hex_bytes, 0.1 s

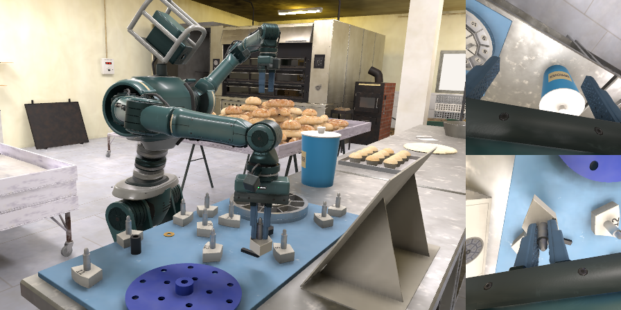R 68 333 772, 0 100 0, -100 0 10, 13. L 130 61 1494, 0 100 0, 36 0 93, 110. Base. Camera 436, 1 21 98, 100 -3 0

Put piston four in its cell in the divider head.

71C80A7488078077BEFF6800800800800800800000800800800
